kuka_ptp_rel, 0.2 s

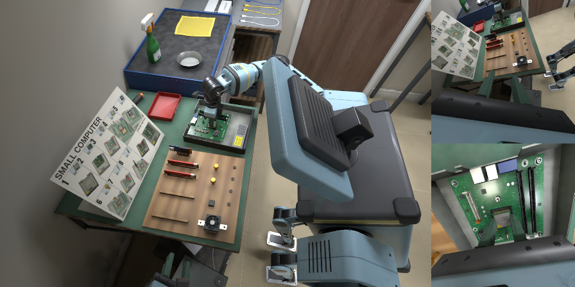R joints 114 56 -84 100 -93 92 47, 524 -322 42, 1 0 -100, -6 -100 0, 30. L joints -33 102 77 100 -36 73 -93, 477 318 247, 15 -80 -58, -87 17 -46, 36. Torso joints 381. Base. Camera 366 412 911, 11 -57 -81, -98 -20 0

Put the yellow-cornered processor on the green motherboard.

R: PTP_REL {A1 1.70, A2 0.19, A3 -2.05, A4 0.21, A5 0.69, A6 -0.95, A7 0.13}
R: GRIP(25.0)
L: PTP_REL {A1 0.43, A2 0.04, A3 0.26, A4 -0.07, A5 0.03, A6 0.29, A7 0.34}
SET_torso({t1 -2.9})
